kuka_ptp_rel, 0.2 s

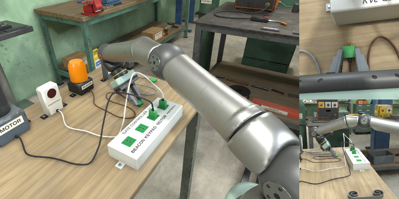R joints 28 74 15 37 -25 107 -16, 571 -277 17, -62 2 -79, 3 100 1, 25. Torso joints 497. Base. Camera 120 324 535, 45 -69 -56, -84 -54 -2

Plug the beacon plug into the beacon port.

PTP_REL {A1 0.33, A2 -1.93, A3 -0.03, A4 2.06, A5 0.51, A6 -0.85, A7 1.43}
GRIP(0.0)
